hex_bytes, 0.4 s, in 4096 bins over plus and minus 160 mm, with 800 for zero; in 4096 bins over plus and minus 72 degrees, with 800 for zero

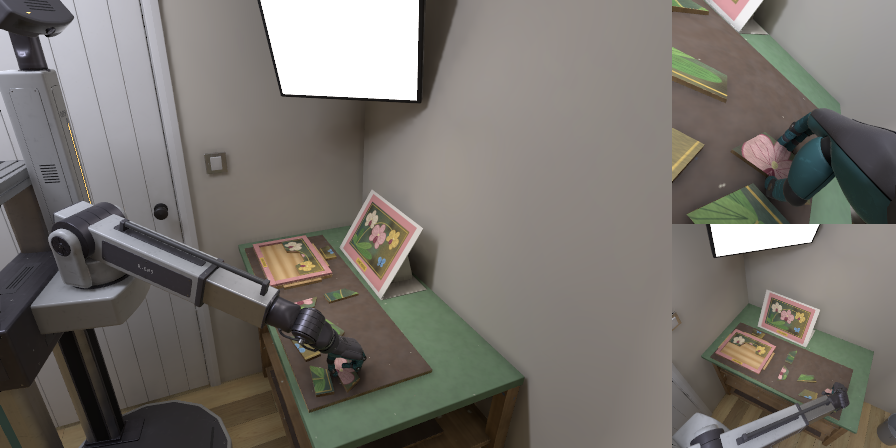R 28 841 842, 0 100 0, 91 0 41, 45, tips 15 15 122, 24 75 123, 6 75 123, -8 31 76, -18 32 68. Base. Camera 868, 0 42 91, 100 0 0

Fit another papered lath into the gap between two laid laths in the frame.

8288016F6800800800AEC80380D7FC7FB7D680280B7DD7FE8027F27CA8127F27C1800800800
